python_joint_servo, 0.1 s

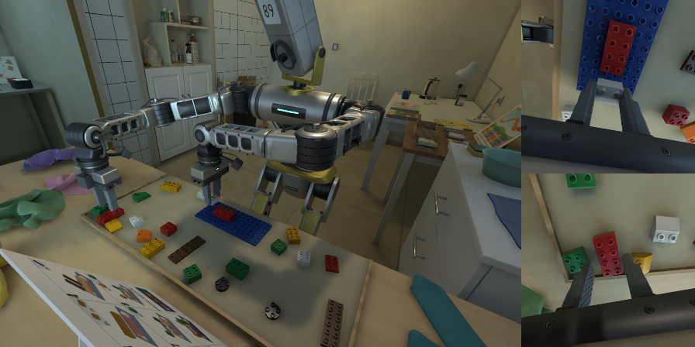R joints 74 45 -69 67 -104 94 12, 545 -346 61, 0 0 -100, -12 99 0, 38. L joints 90 -6 -95 86 -90 85 2, 353 -117 67, 0 0 -100, 100 -1 0, 30. Torso joints 313. Base. Camera 802 302 493, -76 -43 -49, -51 86 5
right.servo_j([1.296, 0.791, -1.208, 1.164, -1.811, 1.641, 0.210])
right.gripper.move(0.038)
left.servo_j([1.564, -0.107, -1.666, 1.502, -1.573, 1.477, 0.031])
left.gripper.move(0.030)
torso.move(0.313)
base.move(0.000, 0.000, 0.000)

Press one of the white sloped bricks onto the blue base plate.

right.servo_j([1.295, 0.794, -1.209, 1.171, -1.813, 1.639, 0.210])
left.servo_j([1.556, -0.103, -1.674, 1.504, -1.582, 1.467, 0.032])
left.gripper.move(0.001)
